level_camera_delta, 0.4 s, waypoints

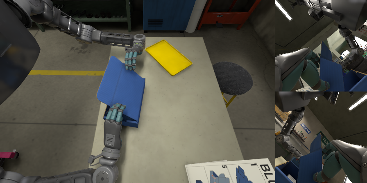R -85 510 190, 27 42 87, -7 -89 45, 57, tips 16 11 125, 21 84 125, 4 82 125, -13 82 122. L -45 512 423, -6 42 -91, 21 89 40, 58, tips 16 -11 125, 21 -86 125, 4 -81 125, -13 -82 121. Base. Camera 667, -2 87 50, 100 2 0

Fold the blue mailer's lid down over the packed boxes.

R497506498493493488497t499501500i500495500m500500500r500500500 L497507502503507487496t498499499i500507500m500500500 B500500500
